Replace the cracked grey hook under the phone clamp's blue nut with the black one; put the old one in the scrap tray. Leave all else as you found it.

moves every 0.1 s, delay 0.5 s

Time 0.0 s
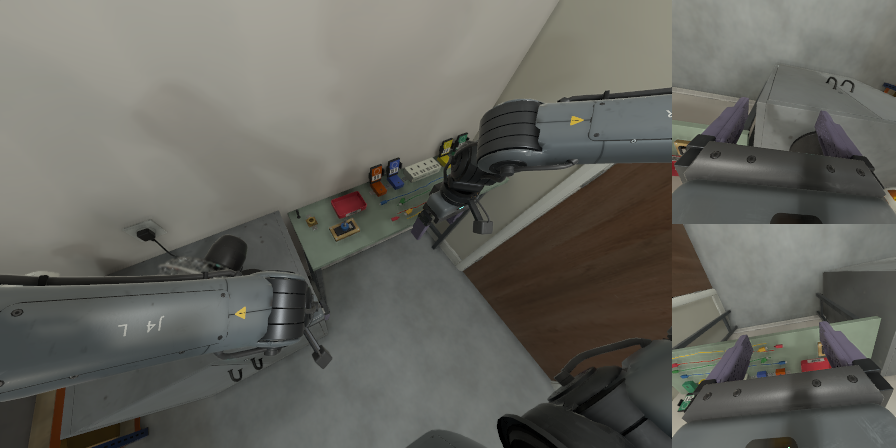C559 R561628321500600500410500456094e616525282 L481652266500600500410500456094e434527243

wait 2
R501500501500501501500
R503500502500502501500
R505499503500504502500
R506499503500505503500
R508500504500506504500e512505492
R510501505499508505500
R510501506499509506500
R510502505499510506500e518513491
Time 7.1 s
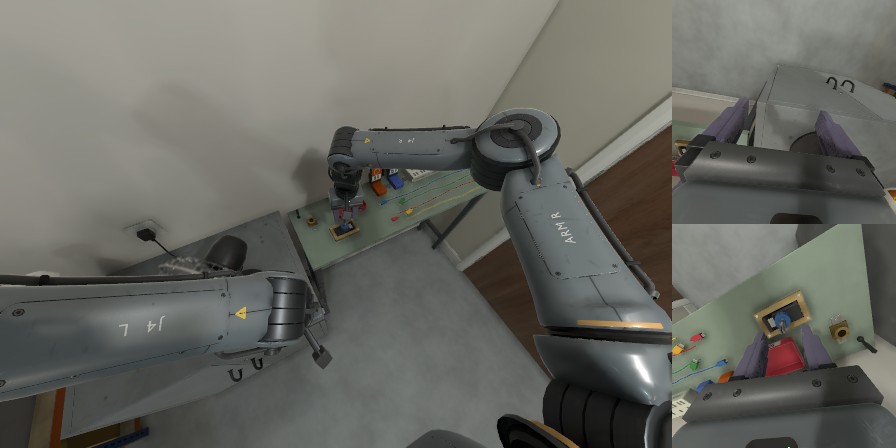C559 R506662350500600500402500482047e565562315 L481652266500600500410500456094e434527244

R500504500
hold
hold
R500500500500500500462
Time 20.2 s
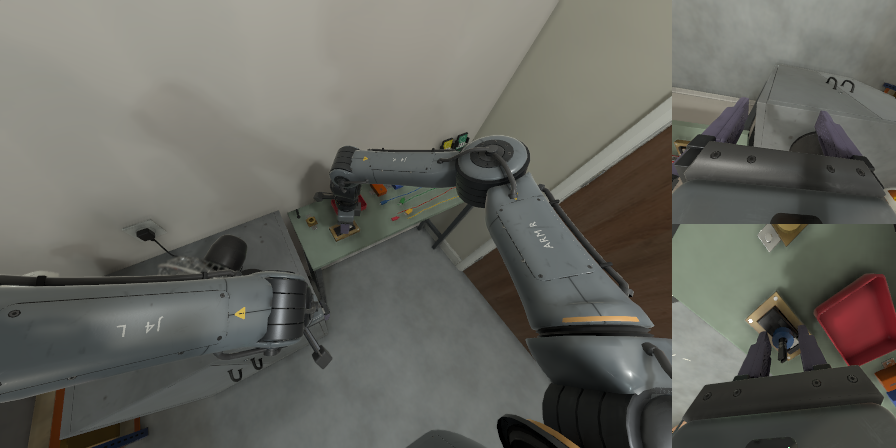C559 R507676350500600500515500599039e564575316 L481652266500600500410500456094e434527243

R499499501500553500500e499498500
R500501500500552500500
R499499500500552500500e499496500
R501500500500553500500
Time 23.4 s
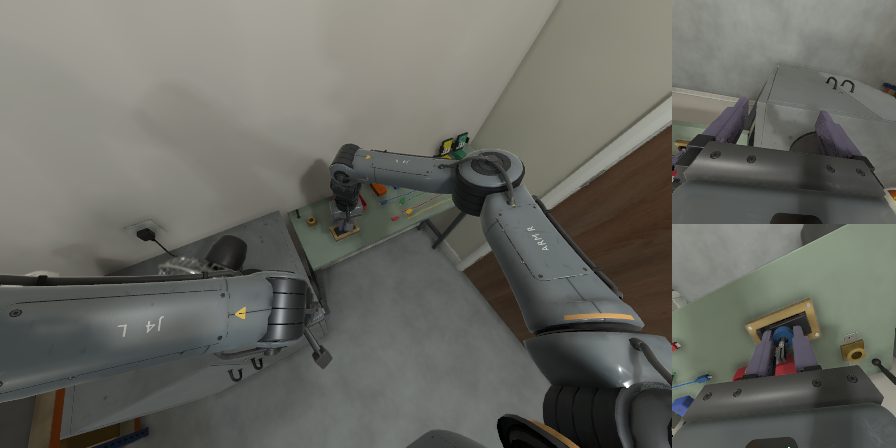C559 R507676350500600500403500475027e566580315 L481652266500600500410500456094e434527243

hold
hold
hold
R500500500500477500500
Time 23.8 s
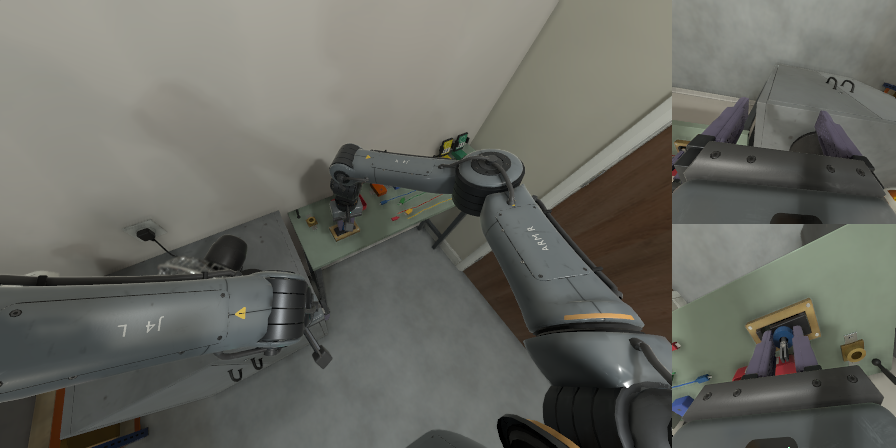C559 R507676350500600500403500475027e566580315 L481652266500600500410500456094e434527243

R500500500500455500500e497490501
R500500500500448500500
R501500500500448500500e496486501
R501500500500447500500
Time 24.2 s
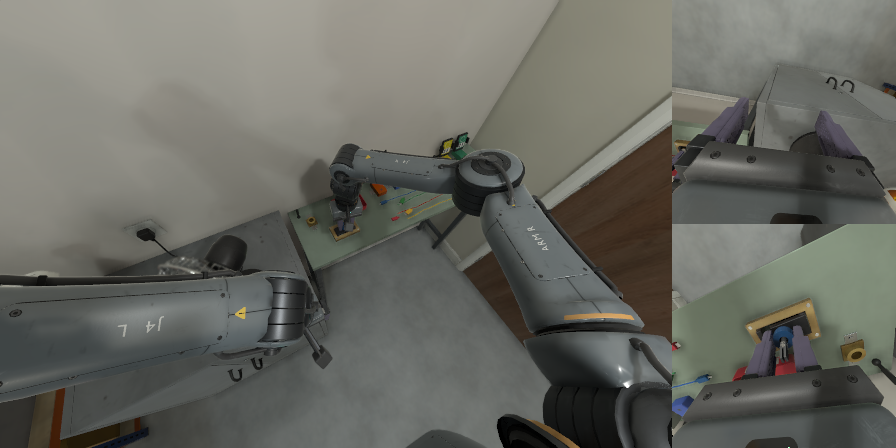C559 R507676350500600500403500475027e566580315 L481652266500600500410500456094e434527243

R501500500500447500500
R501500500500448499500
R501500500500448499500e493488500
R501500501500447500500
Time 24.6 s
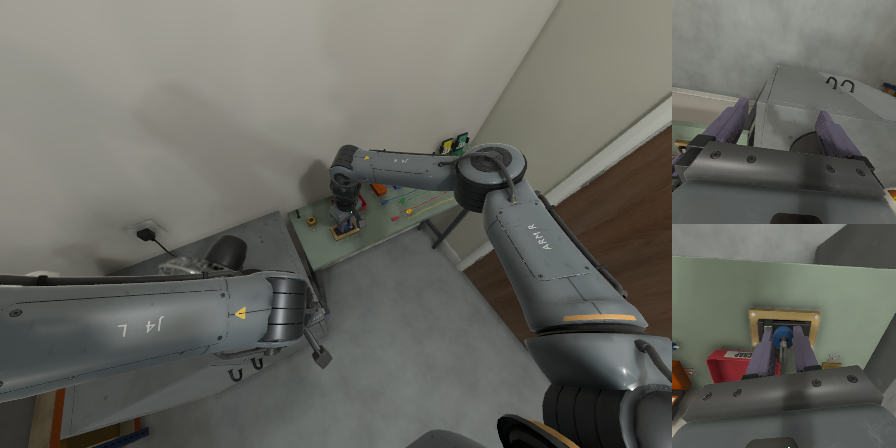C559 R507676350500600500430500429027e565577316 L481652266500600500410500456094e434527243

R501500501500447500500e497492500
R501500501501447500500e501500500
R501500501501448500500
R501500501500448500500e499499500
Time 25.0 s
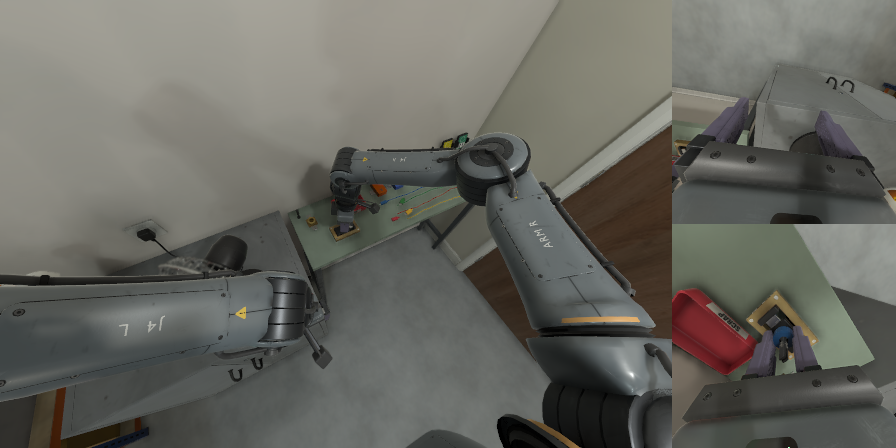C559 R507676349500600500503500400027e563572316 L481652266500600500410500456094e434527244

R501500502500447500500e500503500
R501500502501447500500e501502500
R500500502501447500500e499499500
R500500502500447500500e499501500
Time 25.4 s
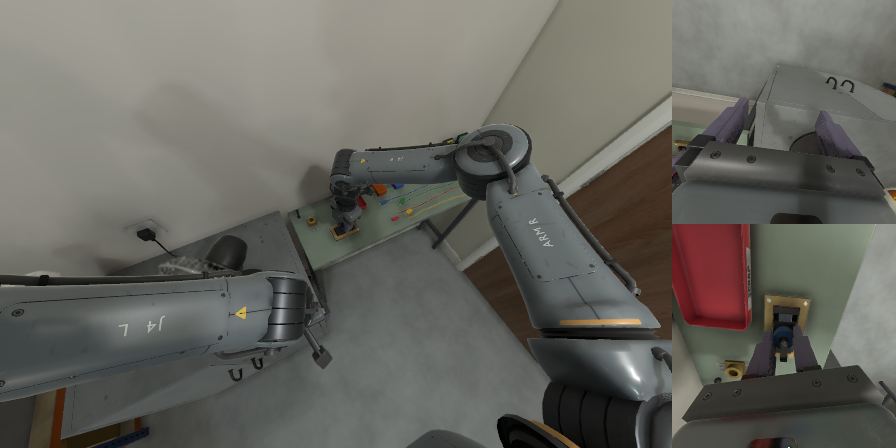C559 R507676349500600500574500433027e562569315 L481652266500600500410500456094e434527243

R500500502500447500500e501500501
R500500502501448501500e502500500
R499500502501448501500e501500500
R499500501501447500500e499499500
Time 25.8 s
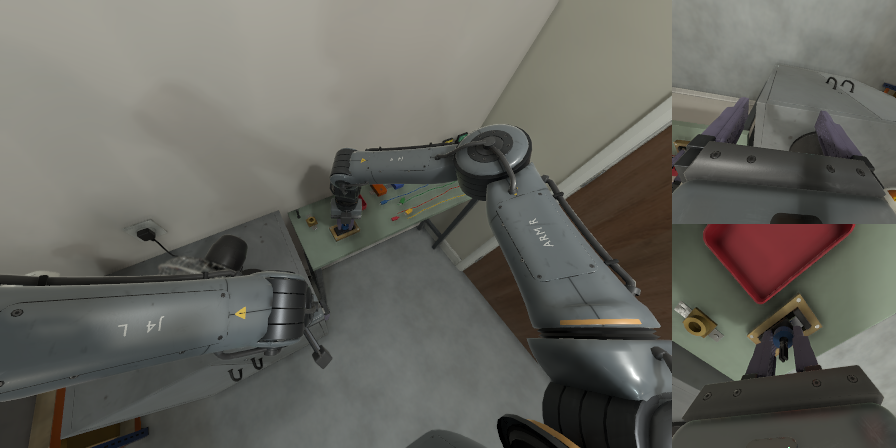C559 R507676349500600500600500507027e562569315 L481652265500600500410500456094e434527244

R499500501501447500500e500501500
R499500501500447500500e500503500
R499500501500448500500
R499500501500447501500e501500500
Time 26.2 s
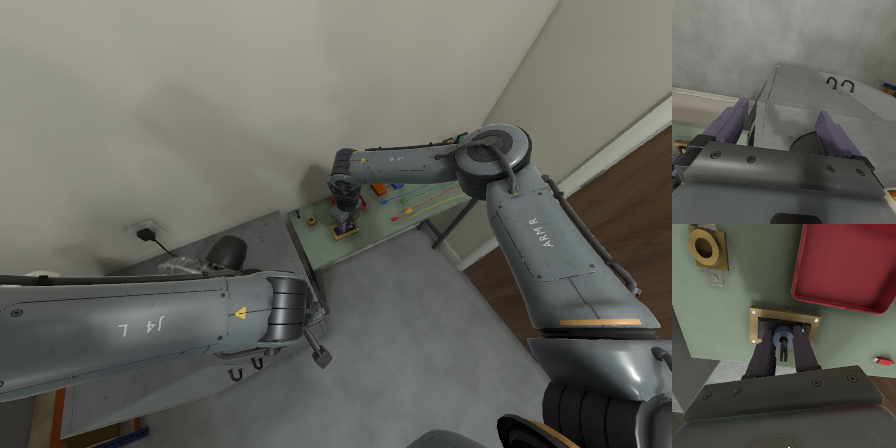C559 R507676349500600499564500577027e562569315 L481652266500600500410500456094e434527243

R499500500500447500500
R500500500500448500500
R499500500500451500500
R500498500500469500500
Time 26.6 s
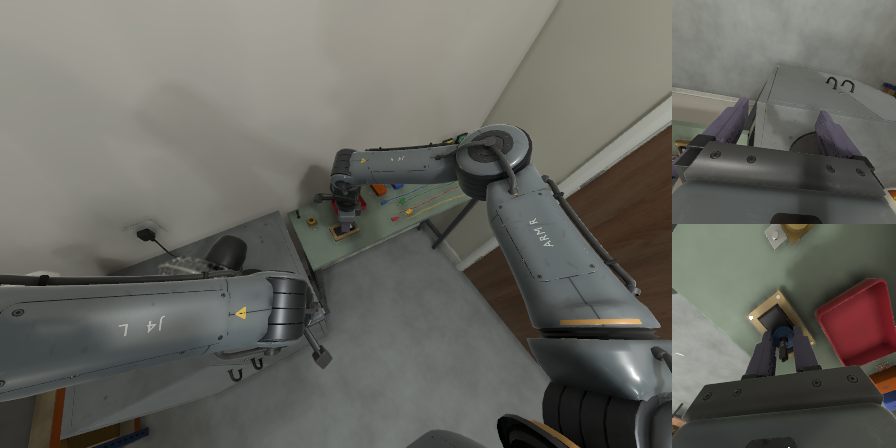C559 R507676349500600500488500599027e562569315 L481652266500600500410500456094e434527244

R500496500
R500496500
R500497500
R500499500500500500500
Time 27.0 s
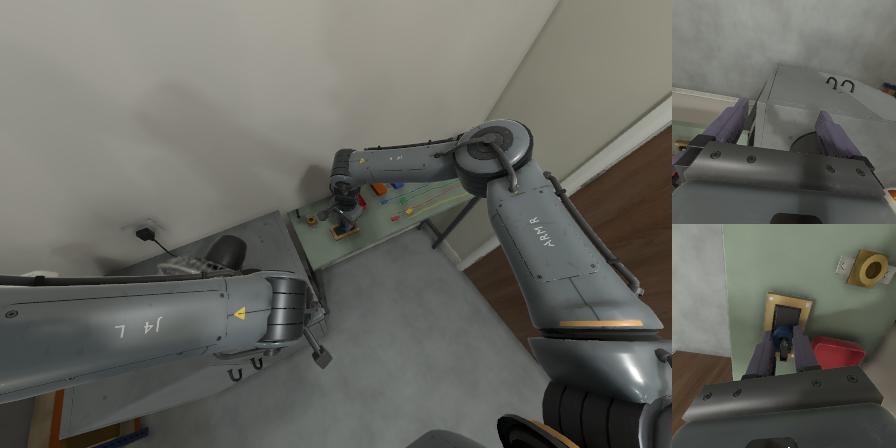C559 R507675350500600500420500561027e560566315 L481651266500600500410500456094e434527243

hold
R500500500
hold
hold
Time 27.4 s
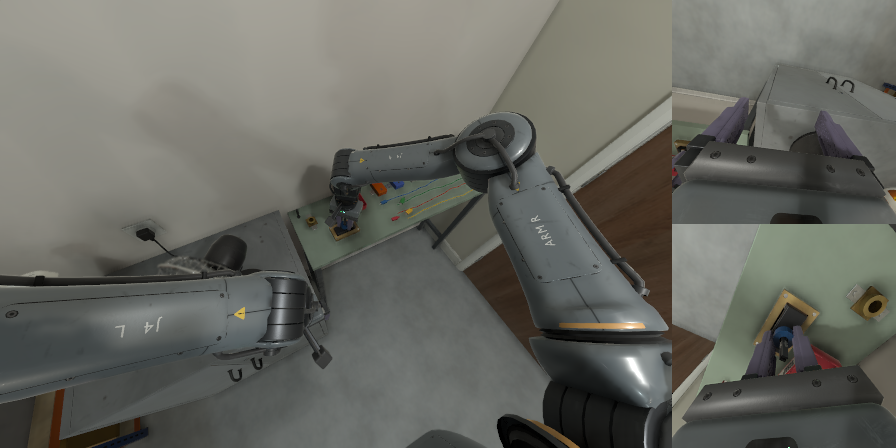C559 R507674350500600500407500537027e560564315 L481651266500600500410500456094e434527243

R500502500
R500504500
R500503500
R500502500500500500512
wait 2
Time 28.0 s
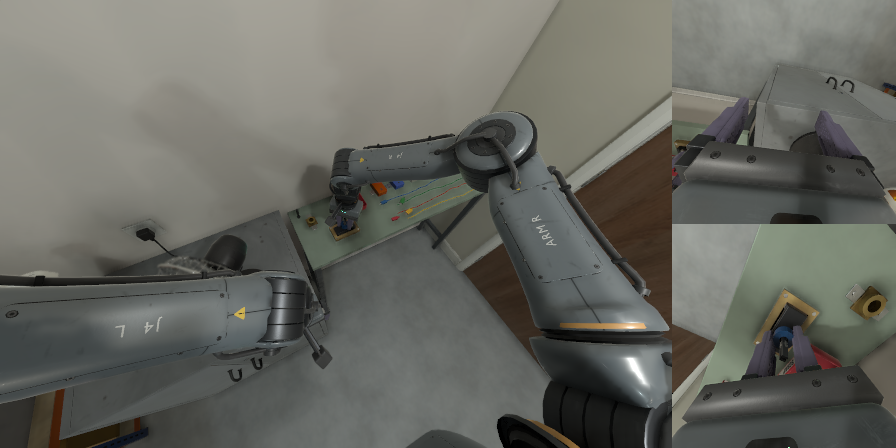C559 R507674350500600500407500537027e560563315 L481651266500600500410500456094e434527243

hold
hold
hold
R500500500500504500500
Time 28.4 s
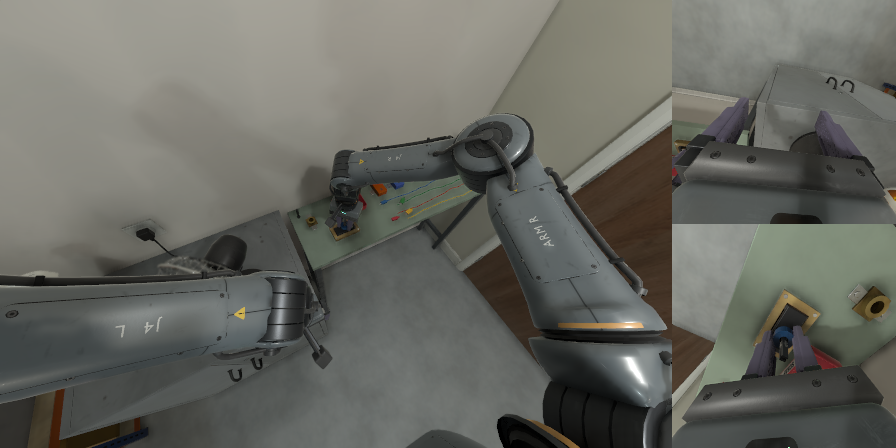C559 R507675350500600500407500537027e559564315 L481651266500600500410500456094e434527243

R500500500500523500500
R500500500500543500500
R500500500500552500500
R500500500500554500500
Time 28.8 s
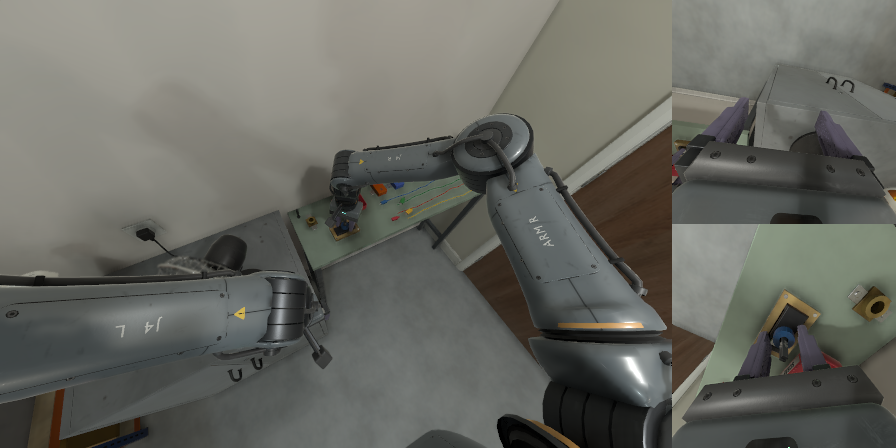C559 R507675350500600500407500537039e559564315 L481651266500600500410500456094e434527243

R500500500500554500500
R500500500500554500500
R500500500500554500500
R500501500500554500500
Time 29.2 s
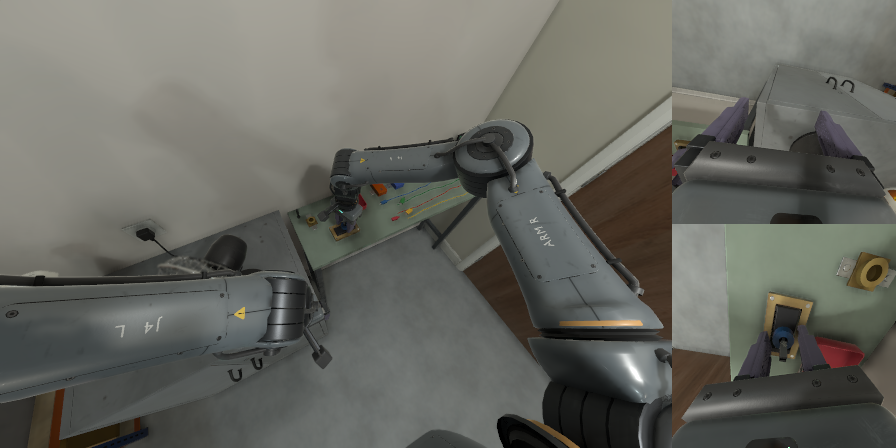C559 R507675349500600500432500573039e561567315 L481651266500600500410500456094e434527243

R500501500500554500500
R500500500500555500500
R500500500500555500500
R500500500500554500500e499502501
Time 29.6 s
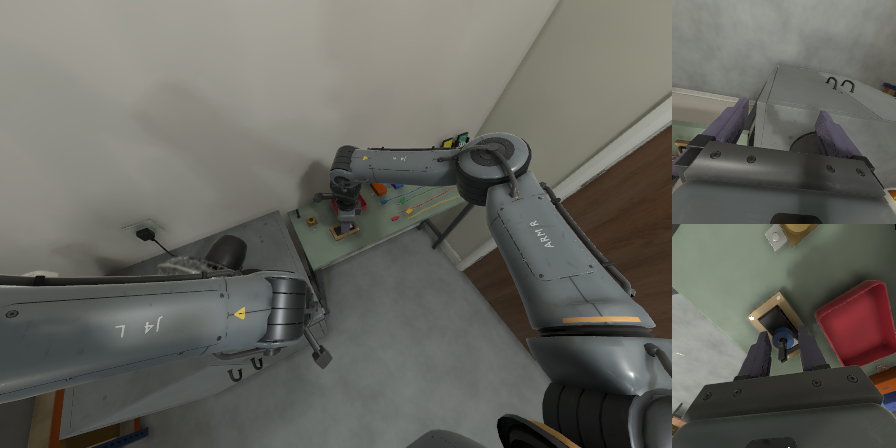C559 R507675349500600500508500600039e564573316 L481651266500600500410500456094e434527243

R500500500500554499500e497498500
R499499501500554500500e499498500
R500501500500554500500e500501500
R501500500500554500500e501499500
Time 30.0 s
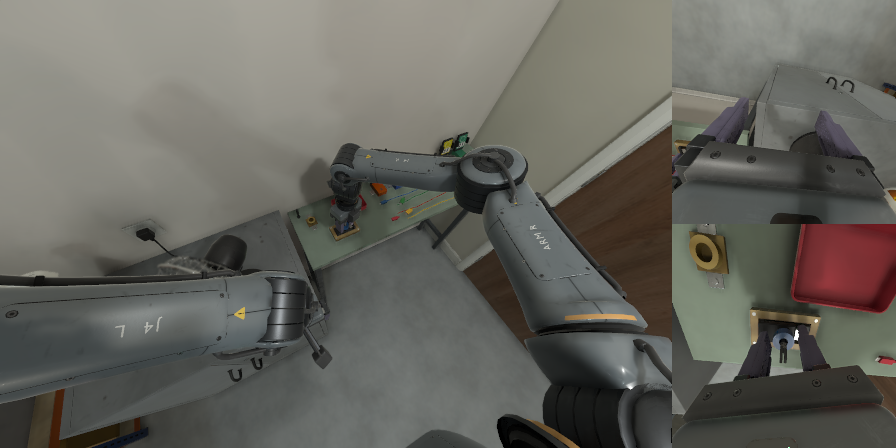C559 R507675349500600500580500561039e566579315 L481651266500600500410500456094e434527243

R500500499500554500500e499498501
R500500500500550500500
R500500500500531500500e500501500
R500500500500511500500
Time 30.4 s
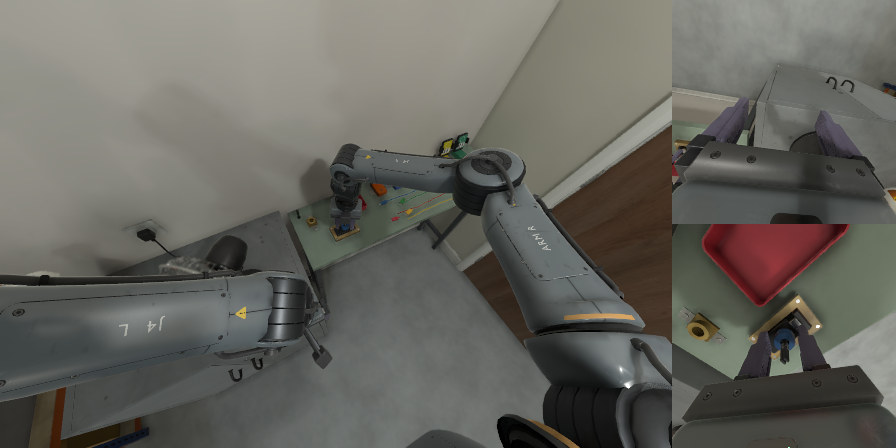C559 R507676350500600500598500482039e566580315 L481652266500600500410500456094e434527244

hold
R500501500500500500461
hold
hold
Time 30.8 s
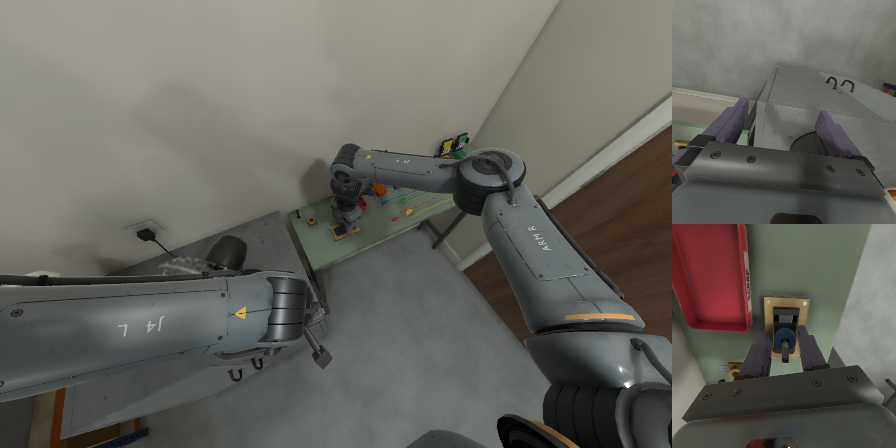C559 R507676350500600500560500420039e566580315 L481652266500600500410500456094e434527243

hold
hold
hold
R500499500500496500500
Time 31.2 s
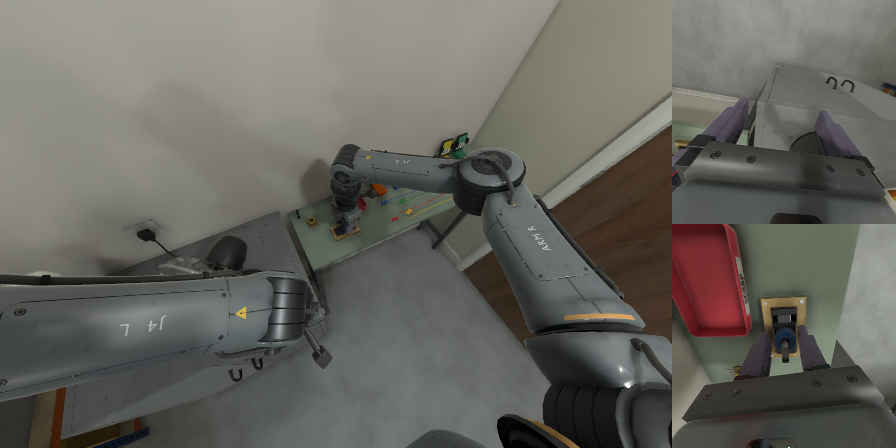C559 R507676350500600500556500417039e566580315 L481652266500600500410500456094e434527244

R500499500500477500500
R500500501500456500500
R500500501500447500500
R500499500500446500500
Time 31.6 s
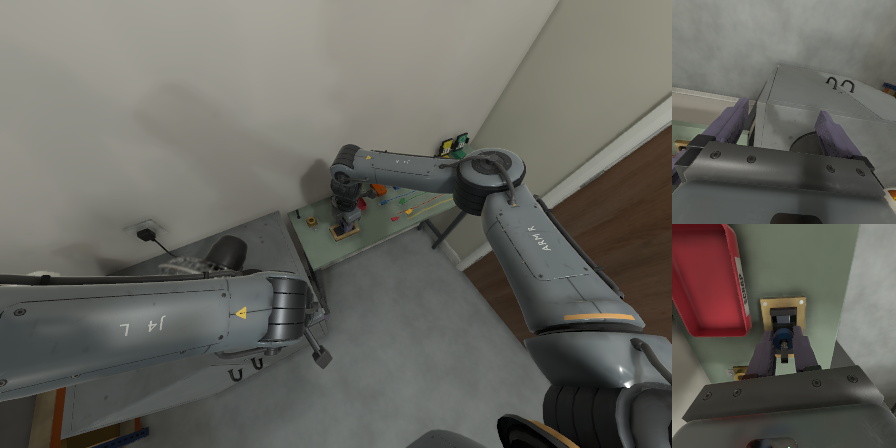C559 R507676350500600500556500417027e566580315 L481652266500600500410500456094e434527244

R500499500500446500500e495486500
R500500500500446500500
R500500500500446500500
R500500500500446500500
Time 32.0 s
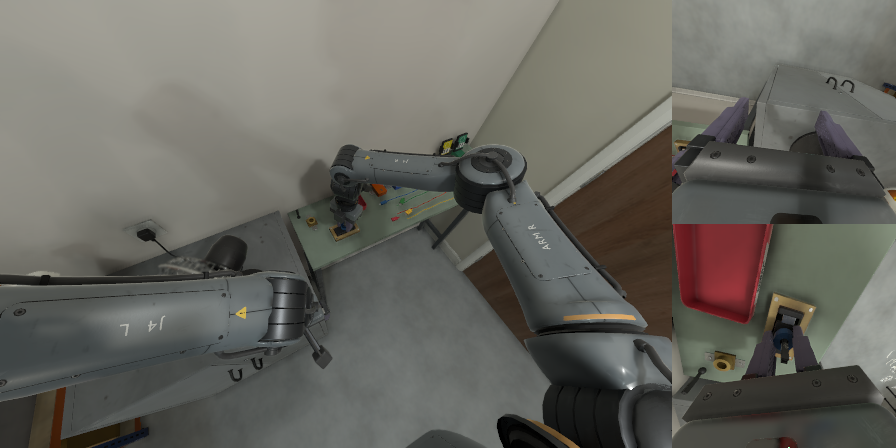C559 R507676350500600500587500450027e565578315 L481652266500600500410500456094e434527244

R500500500500446500500
R501499500500446500500e499495500
R501499501500445500500e502499501
R500500500500446500500e499499500
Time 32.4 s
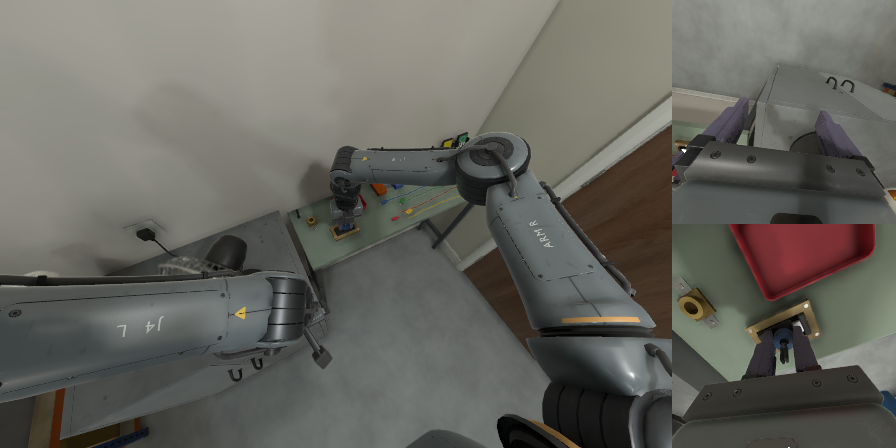C559 R507676350500600500595500530027e563572316 L481652266500600500410500456094e434527243

R500500500500446500500e499499500
R500500501500446500500e501499501
R500500501500446500500
R501500500500445500500
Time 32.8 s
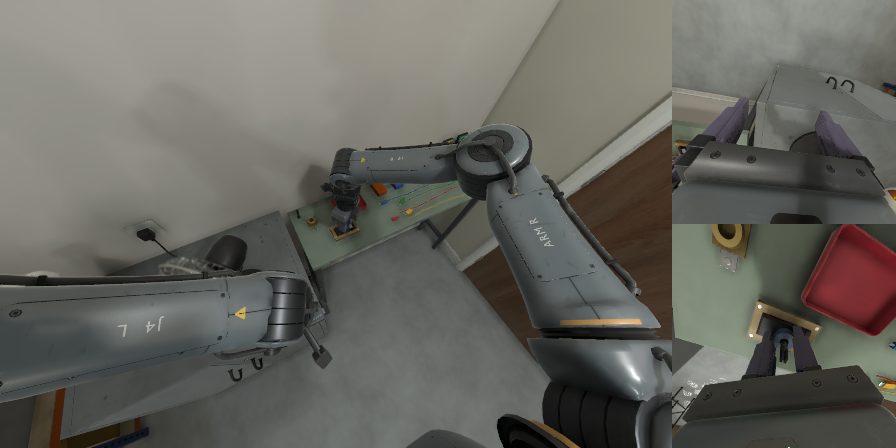C559 R507675350500600500542500591027e562569315 L481652266500600500410500456094e434527243

R501499501500445500500
R501499501500450500500
R501498500500469500500
R501496500
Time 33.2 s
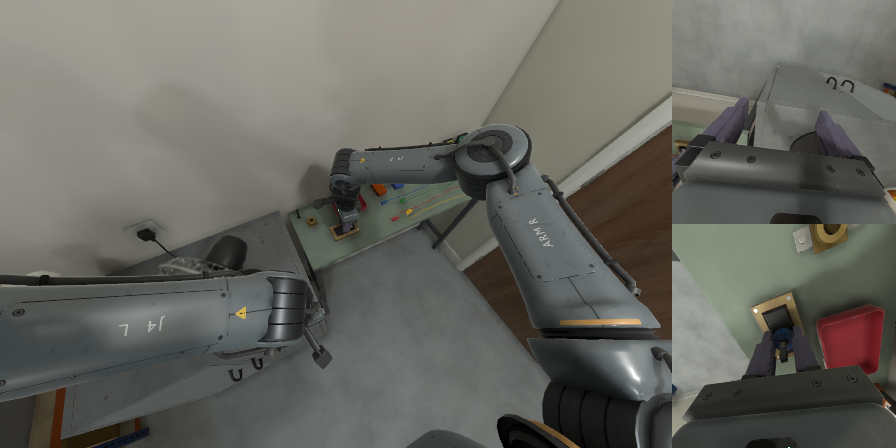C559 R507676350500600500462500592027e561569315 L481652266500600500410500456094e434527244

R500496500
hold
hold
hold
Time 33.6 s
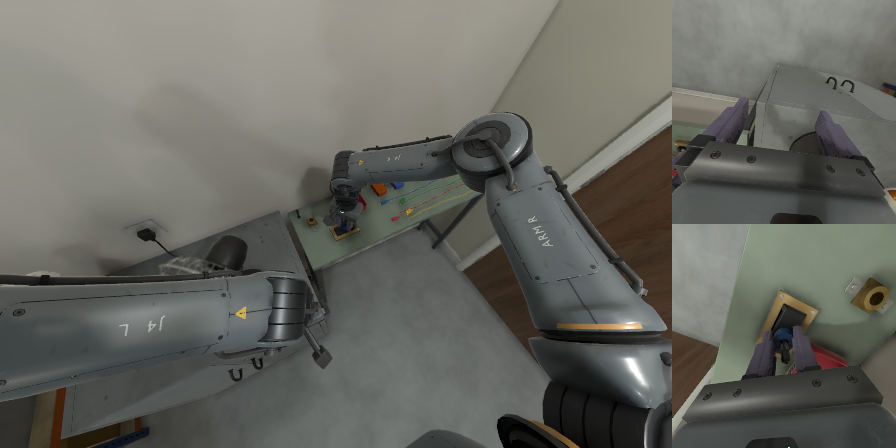C559 R507675350500600500409500541027e559564315 L481652266500600500410500456094e434527244

hold
hold
hold
hold
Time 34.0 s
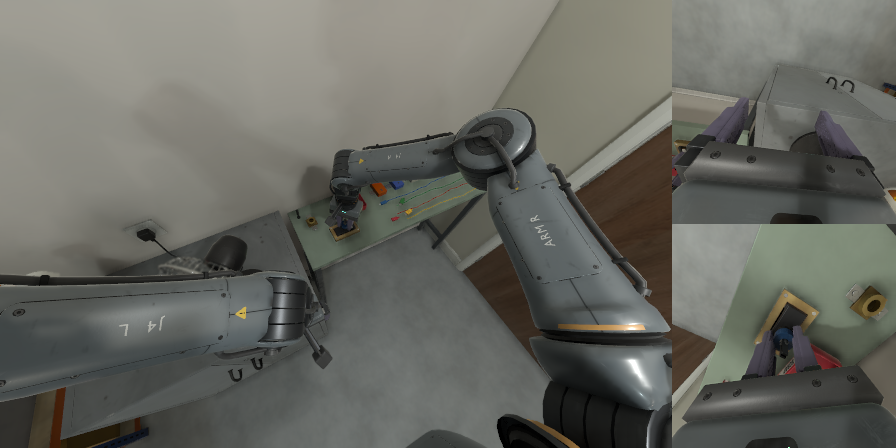C559 R507674350500600500407500537027e558562314 L481652266500600500410500456094e434527244

hold
R500489500500508500500
R500477499500516500500
R500470500500519500500
R502470501500519500500
R511478503500519500500
R523491506500519500500
R535504509500519500500e531508501
R542515511500519500500e533519502
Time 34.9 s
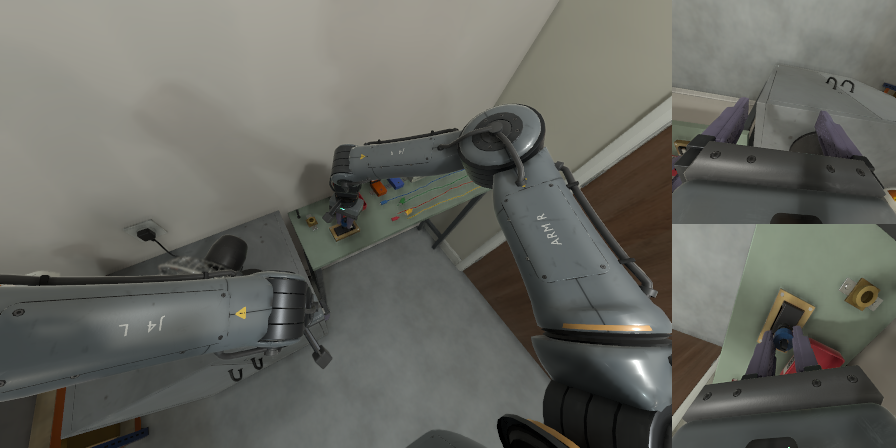C559 R507669349500600500412500548027e560560314 L481652266500600500410500456094e434527244

R540527510500518500500e528522501
R532536508500518500500e516524501
R519537504500519500500
R508532503500519500500
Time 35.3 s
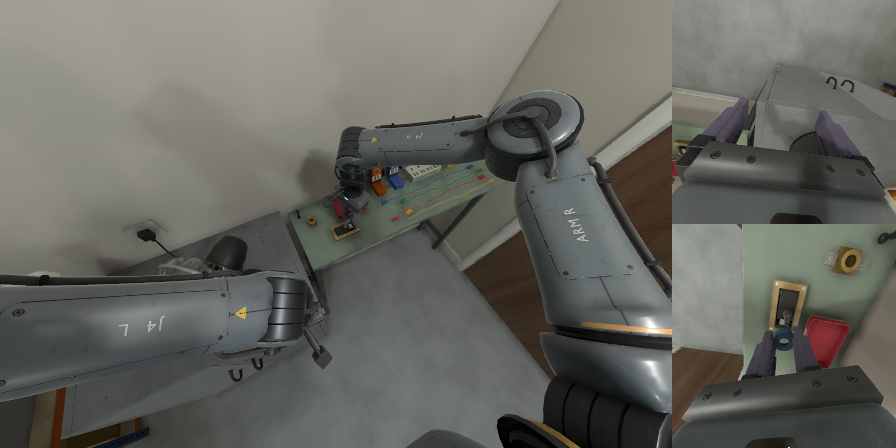C559 R512660351500600500430500571027e568556314 L481652266500600500410500456094e434527244

R503524501500519500500
R500515500501518500500
R500508500501511500500
R500505500
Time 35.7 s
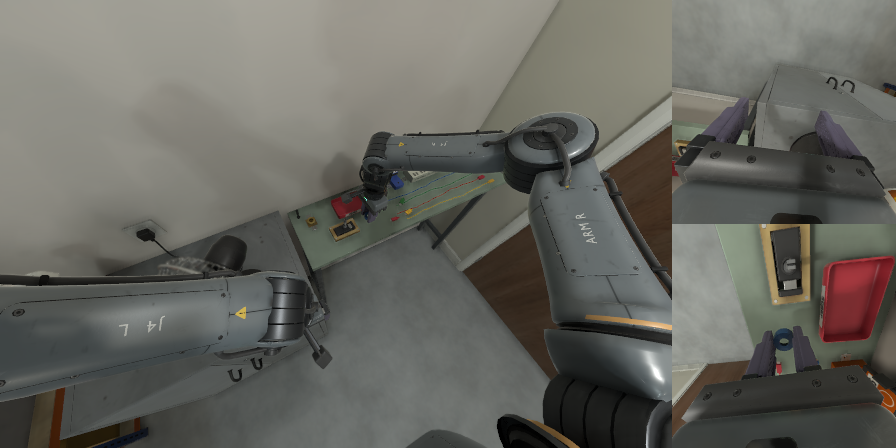C559 R529671355500600500453500588027e579565315 L481652266500600500410500456094e434527244

hold
hold
R500502501500499500512
hold
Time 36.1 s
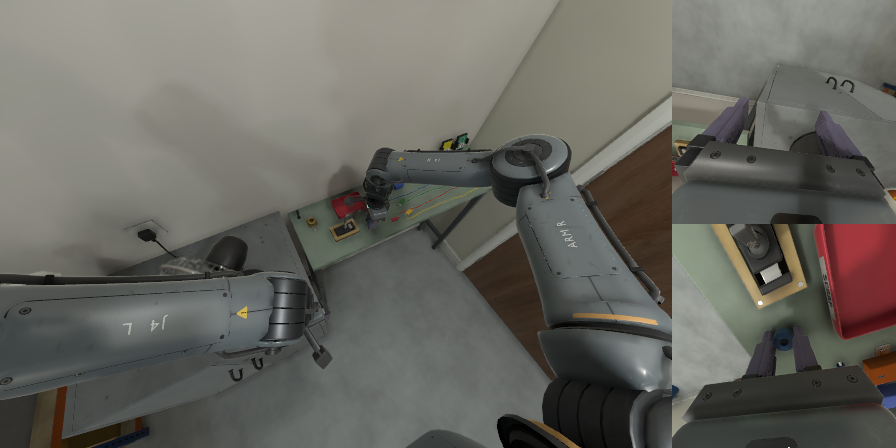C559 R531682356500600500481500598027e579573315 L481653266500600500410500456094e434528244

hold
hold
R500501500500500500500
hold
R500500500500504500500
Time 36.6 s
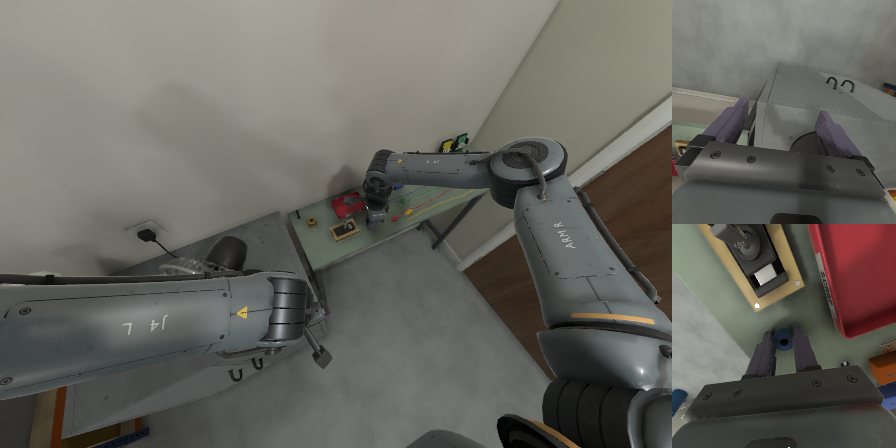C559 R531683356500600500484500599027e579574315 L481653266500600500410500456094e434528244

R500500500500523500500
R500499500500541500500
R500490499500537500500
R498479499500525500485
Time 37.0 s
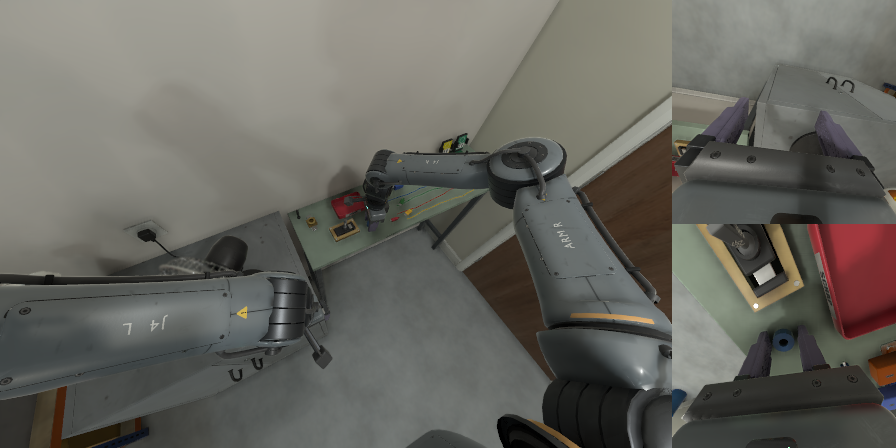C559 R531684356500600500483500599039e579574315 L481653266500600500410500456094e434528244

R493467499500520500500
R486460497500519500500
R475462494500518500500
R465470491499518500500e478482502
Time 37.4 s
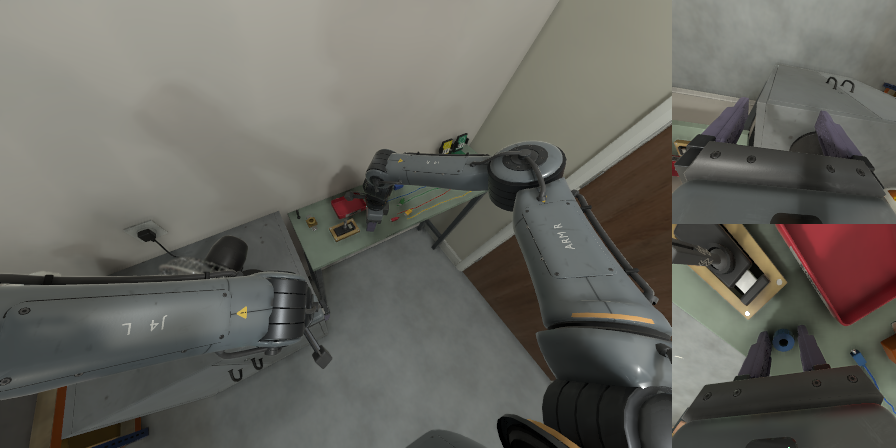C559 R531683356500600500516500599039e580576315 L481653266500600500410500456094e434528244

R458482489499518500500e468484502
R459492489500519499500
R471503492500519499500
R485513496500519500500
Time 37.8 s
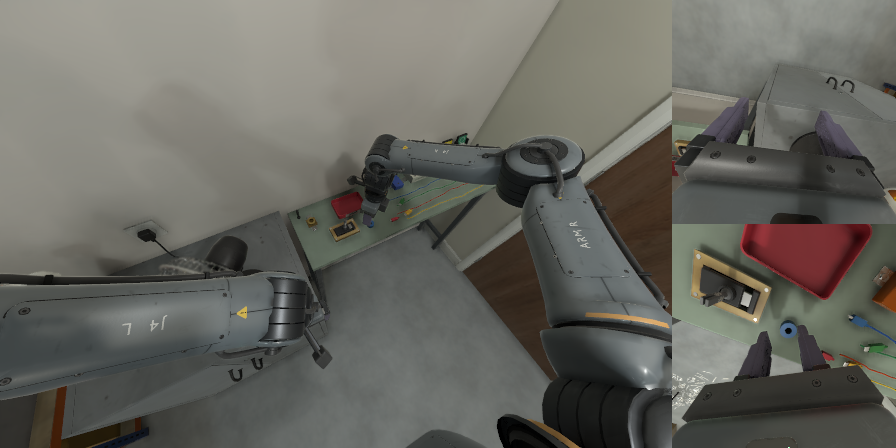C559 R528670355500600500549500587039e582572315 L481653266500600500410500456094e434528244

R495519498500518501500
R499519499500517500500
R500514500500510500500
R499508500
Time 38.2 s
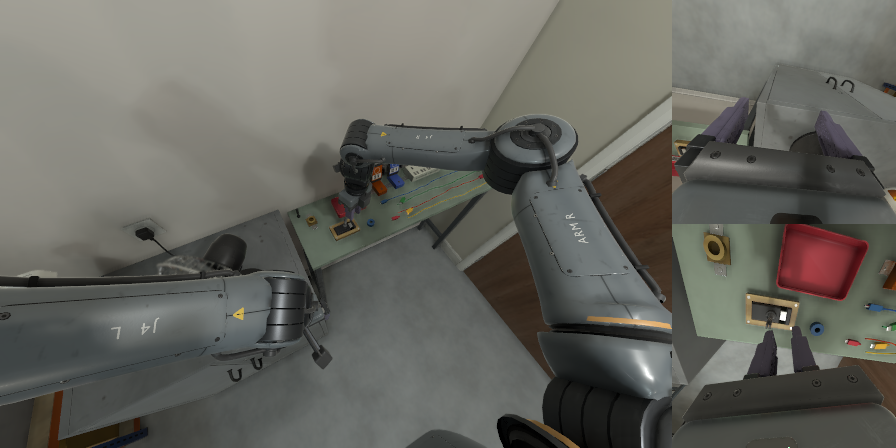C559 R511659351500600500572500570024e570565315 L481650266500600500410500456094e434526243

R501504501
R501501501500500500500
R500500500
R500500500500500500483
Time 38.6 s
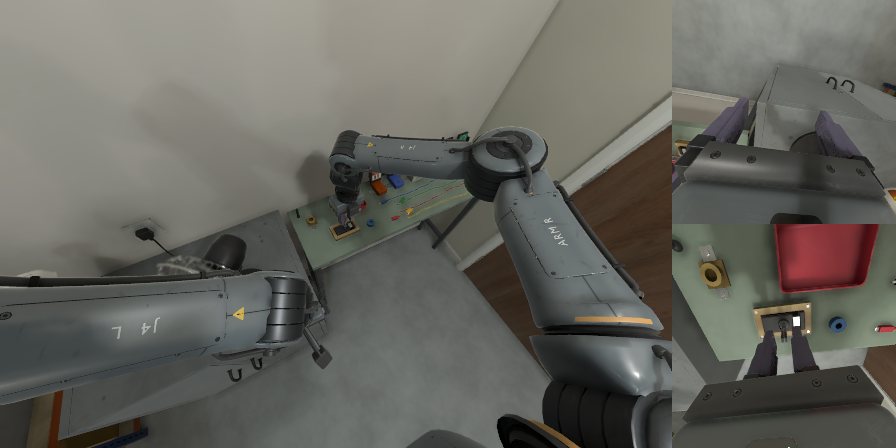C559 R507666349500600500588500547024e566571316 L481651266500600500410500456094e434526243

hold
R500500500
hold
hold
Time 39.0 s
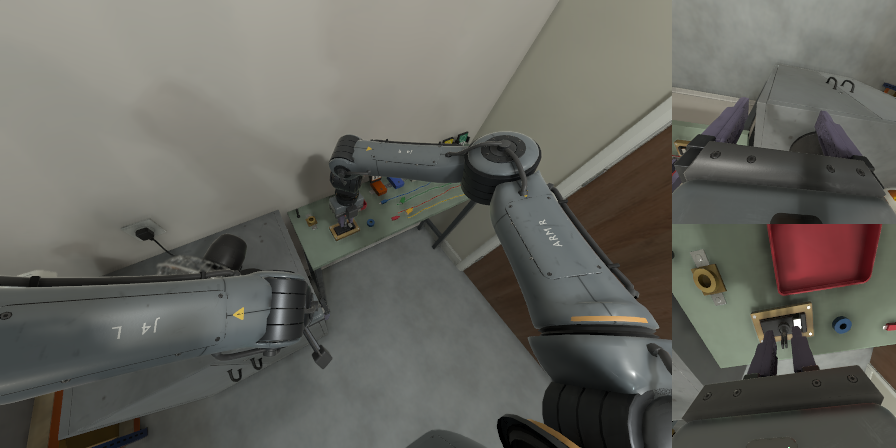C559 R507669350500600500590500545024e566572316 L481651266500600500410500456094e434526243

hold
hold
hold
R500500500500523500500
R500499500500544500500e501500501
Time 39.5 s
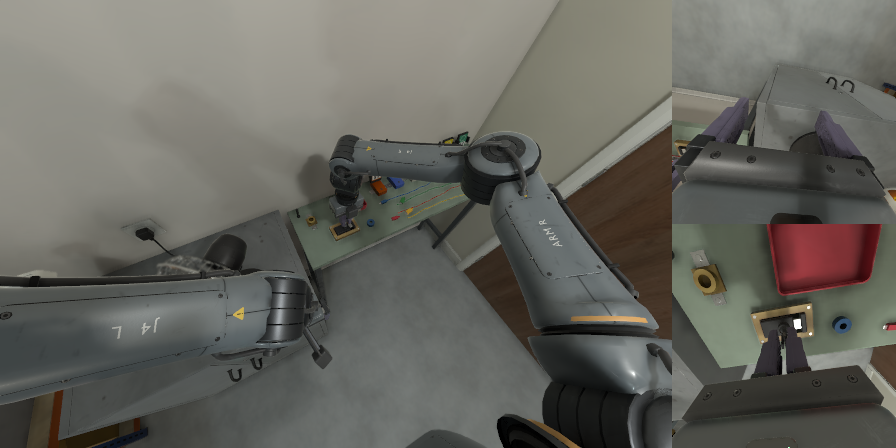C559 R507669350500600500590500545007e566572316 L481651266500600500410500456094e434526243

R500492500500538500500
R500484503500524500500e501489500
R502485515500518500500e496487500
R504490528500516500500e487494499
R505496540500516500500e478502499
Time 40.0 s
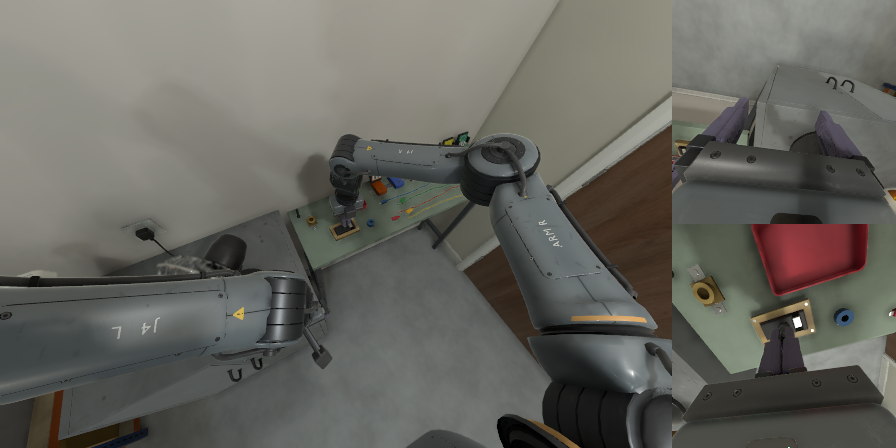C559 R507669350500600500598500522006e566573316 L481651266500600500410500456094e434526243

R506500545500517500500
R506504541500517500500
R505509532500516499500
R502517517501516499500
